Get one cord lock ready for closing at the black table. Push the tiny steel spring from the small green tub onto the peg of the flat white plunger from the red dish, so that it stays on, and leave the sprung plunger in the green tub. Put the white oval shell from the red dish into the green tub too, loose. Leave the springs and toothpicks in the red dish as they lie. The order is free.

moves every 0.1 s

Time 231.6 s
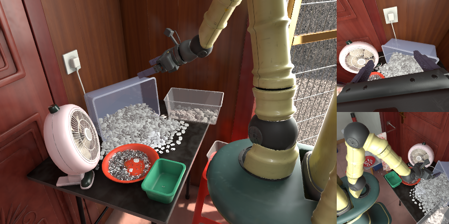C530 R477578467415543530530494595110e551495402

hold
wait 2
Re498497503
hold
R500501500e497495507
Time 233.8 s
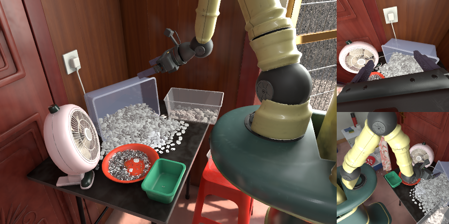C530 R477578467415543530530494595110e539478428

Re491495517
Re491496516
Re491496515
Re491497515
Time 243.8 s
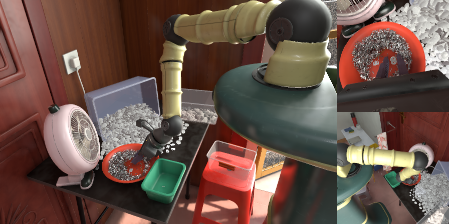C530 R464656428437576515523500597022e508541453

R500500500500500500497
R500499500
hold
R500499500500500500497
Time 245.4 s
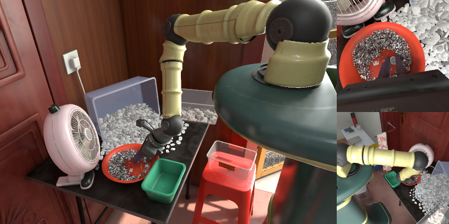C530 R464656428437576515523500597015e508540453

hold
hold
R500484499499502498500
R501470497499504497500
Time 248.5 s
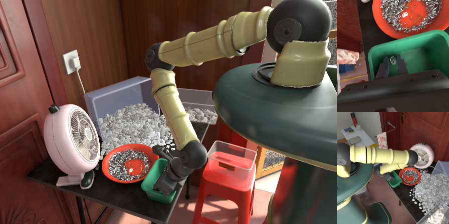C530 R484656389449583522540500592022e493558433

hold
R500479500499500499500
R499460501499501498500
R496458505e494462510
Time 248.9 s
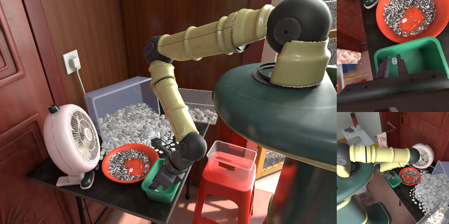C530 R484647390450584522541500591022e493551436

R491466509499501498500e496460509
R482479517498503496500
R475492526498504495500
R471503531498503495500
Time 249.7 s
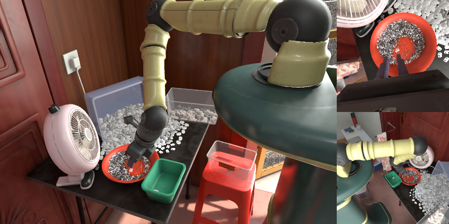C530 R465643409461590521548500588022e496528444

R482523519499501498500e497510496
R491522510e498513497
R497519504
R500513501
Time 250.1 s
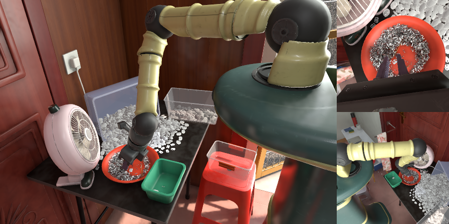C530 R459653416463591520549500587022e495533443

R500506500
R500502500
R500500500
hold
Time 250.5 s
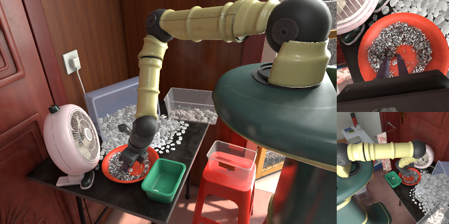C530 R459655417463591520549500587022e495535443

hold
hold
hold
hold
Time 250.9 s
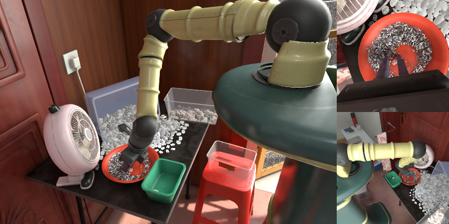C530 R459655416463591520549500587022e495535443

hold
hold
hold
hold
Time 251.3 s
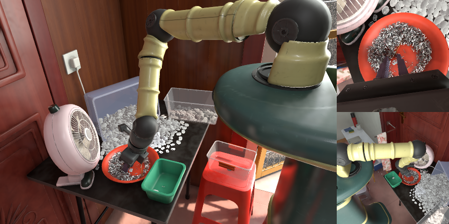C530 R459655417463591520549500587022e495535443

R501500500
R502500500500501500500
R503500500
R503500500
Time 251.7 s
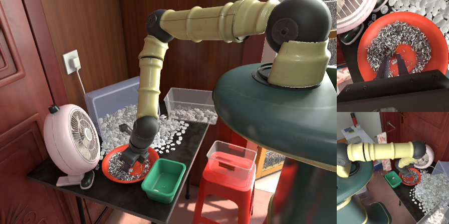C530 R460655417463591521549500587022e495535443

R502501500
R501502499500501500500
R501502499
R500502500
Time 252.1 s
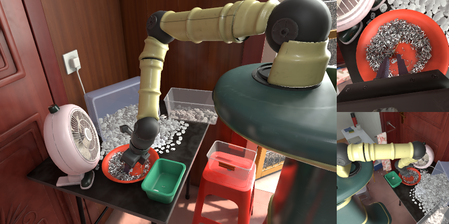C530 R460656416464591521550500586022e495536443

R500502501
R501502500
R501502500
R500500500
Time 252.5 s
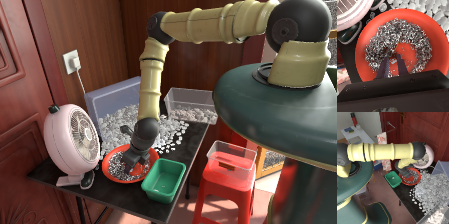C530 R460657416463591521550500586022e496537443

hold
hold
hold
hold
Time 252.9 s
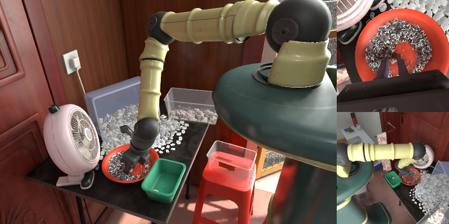C530 R460657416464591521550500586022e496537443

hold
hold
hold
R500500500500500500497
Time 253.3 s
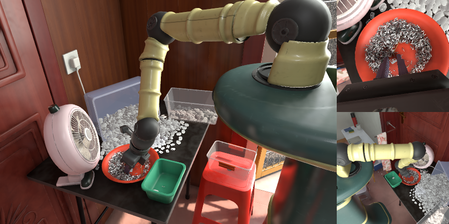C530 R460657416464591521550500586022e496537443

hold
hold
hold
hold
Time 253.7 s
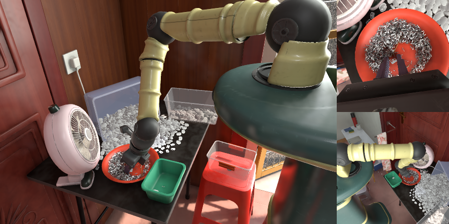C530 R460657416464591521550500586022e496537443

hold
R500500500500500500497
hold
R500500500500500500497
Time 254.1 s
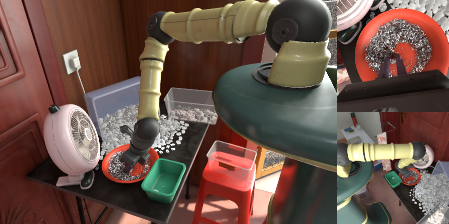C530 R460657416464591521550500586017e496537443

hold
hold
hold
hold
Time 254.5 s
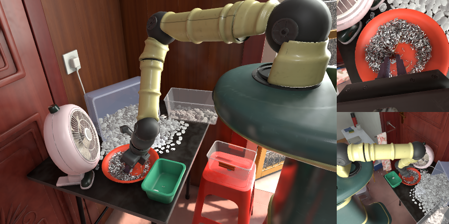C530 R460657416464591521550500586017e496537443

hold
hold
hold
hold
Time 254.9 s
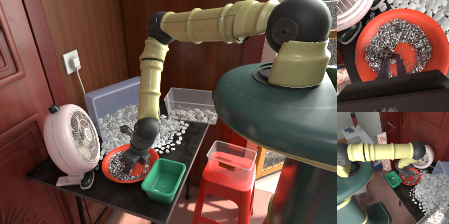C530 R460657416464591521550500586017e496537443

R501483499500502500500
R504467498500505499500
R514464493499507499500
R525471486499508499500
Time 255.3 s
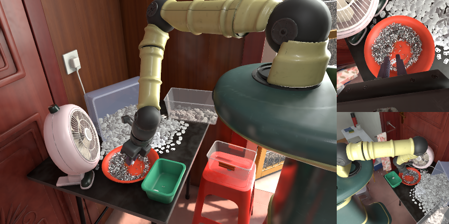C530 R463646415466591523556500583017e496528444

R535477480499508499500
R541482476499507499500e501501501
R544488473500505499500e498511498
R544494473500504499500e497522495
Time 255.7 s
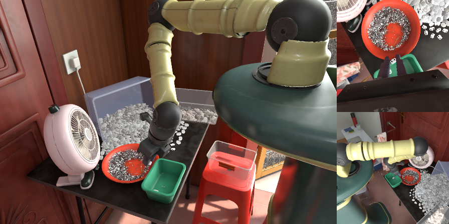C530 R482637403470592525564500577017e497528445

R542502475500503499500e499532496
R536510478500502500500e509546501
R523522485500502500500e513548502
R511533493e509539498
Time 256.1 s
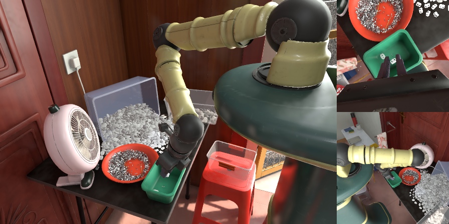C530 R495644395471592526567500574017e500546445

R504534498e504528494
R501528499
R501518500
R500509500
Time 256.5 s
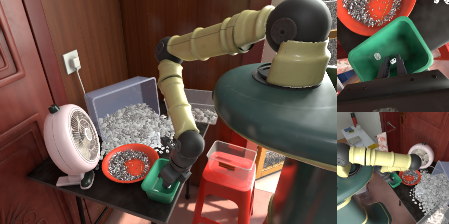C530 R495654395471592526567500574017e501556442

R500503500
hold
hold
hold
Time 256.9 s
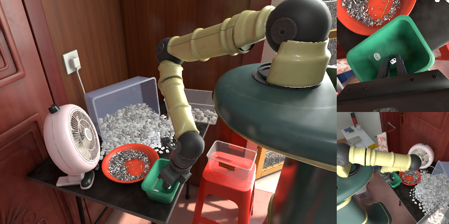C530 R495655395471592526567500574017e501556442

hold
hold
hold
hold
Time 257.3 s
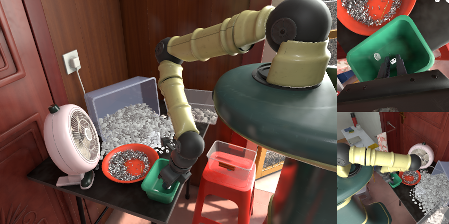C530 R495655395471592526567500574017e501556442

hold
hold
hold
hold
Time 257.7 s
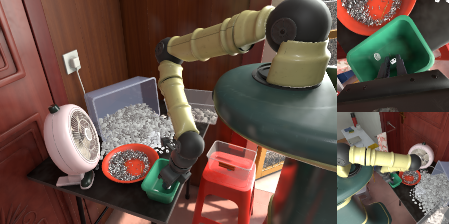C530 R495655395471592526567500574017e501556442

hold
hold
hold
hold
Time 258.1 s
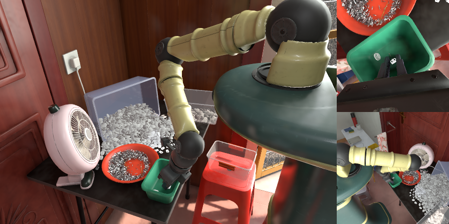C530 R495655395471592526567500574017e501556442

hold
hold
R499500500
R498500501500501500500
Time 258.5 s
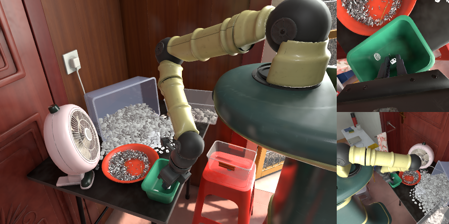C530 R495655395471592526567500574017e501556442

R498500501500502500500
R498500501500502500500
R499502501
R499503500
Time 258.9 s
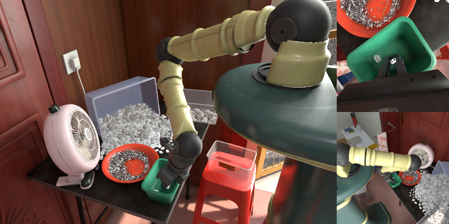C530 R494656395472592527569500573017e501556442

R500503500
R500502500
R500502500
R500502500
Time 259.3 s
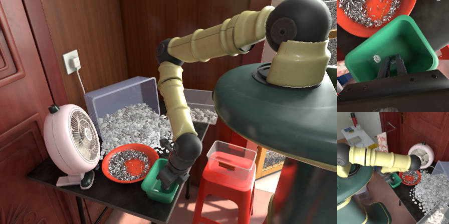C530 R494657395472592527569500573017e502557442

R500500500
hold
hold
hold
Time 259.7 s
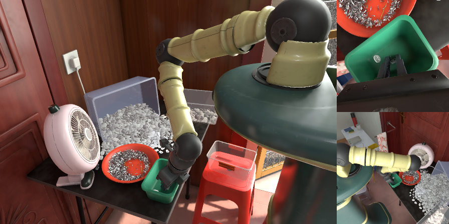C530 R494657395472592527569500573017e502557442

hold
hold
hold
hold
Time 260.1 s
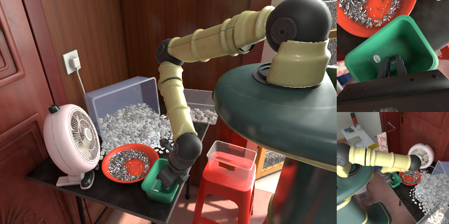C530 R494657395472592527569500573017e502557442

hold
hold
hold
hold
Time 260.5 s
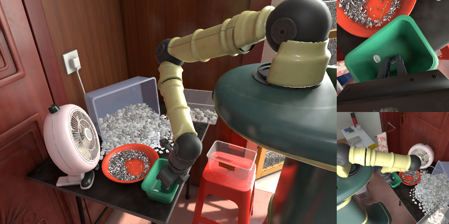C530 R494657395472592527569500573017e502557442

hold
hold
hold
hold
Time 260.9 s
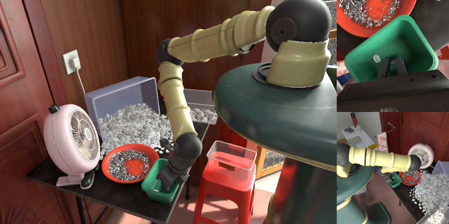C530 R494657395472592527569500573017e502557442

hold
hold
R499500500
R497500500
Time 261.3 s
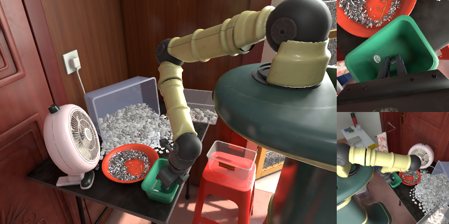C530 R494657395472592527569500573017e502557442

R497500500
R498500501
hold
hold
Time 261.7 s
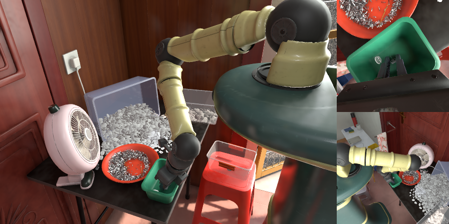C530 R493657395472592527569500573017e501556442

hold
hold
hold
hold
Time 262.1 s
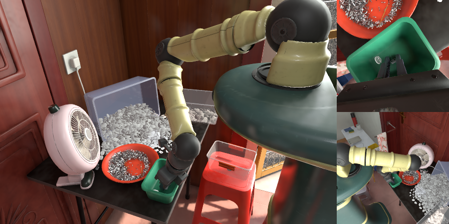C530 R493657395472592527569500573017e501556442

hold
hold
hold
hold
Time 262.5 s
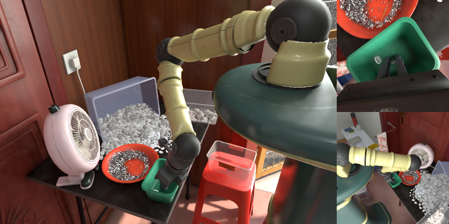C530 R493657395472592527569500573017e501556442

hold
hold
hold
hold
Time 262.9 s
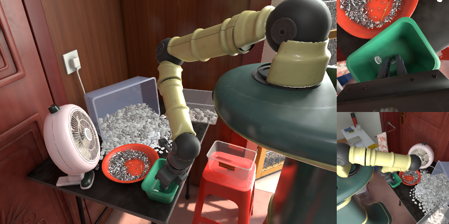C530 R493657395472592527569500573017e501556442

hold
hold
hold
hold
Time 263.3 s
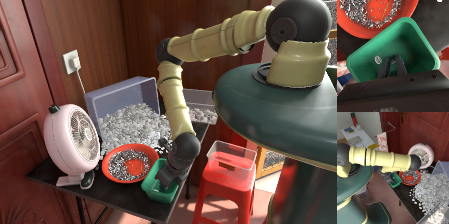C530 R493657395472592527569500573017e501556442

hold
hold
hold
hold
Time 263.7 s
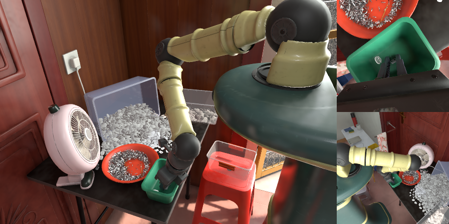C530 R493657395472592527569500573017e501556442

hold
hold
hold
hold
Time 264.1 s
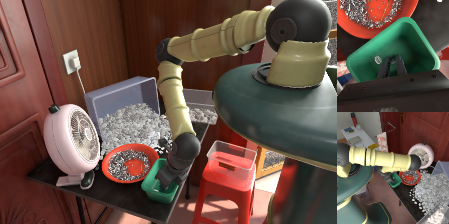C530 R493657395472592527569500573017e501556442

hold
hold
hold
hold
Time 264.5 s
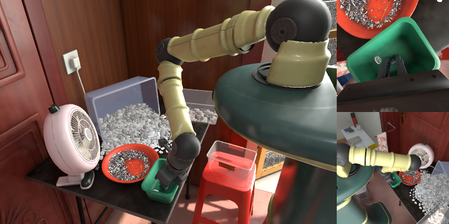C530 R493657395472592527569500573017e501556442

hold
hold
hold
hold
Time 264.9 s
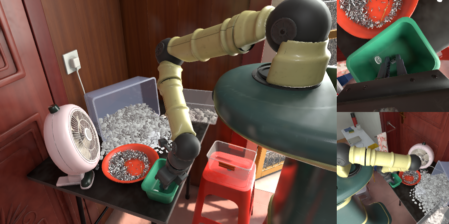C530 R493657395472592527569500573017e501556442

hold
hold
hold
hold
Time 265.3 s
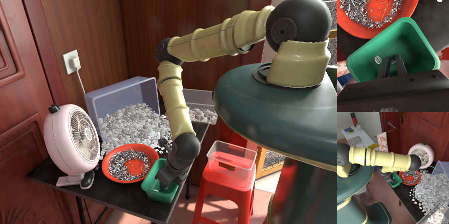C530 R493657395472592527569500573017e501556442

hold
hold
hold
hold
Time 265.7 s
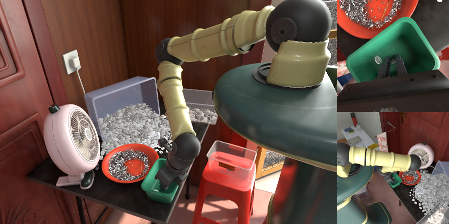C530 R493657395472592527569500573017e501556442

R499500500
R498500500
R496500501
R496500502
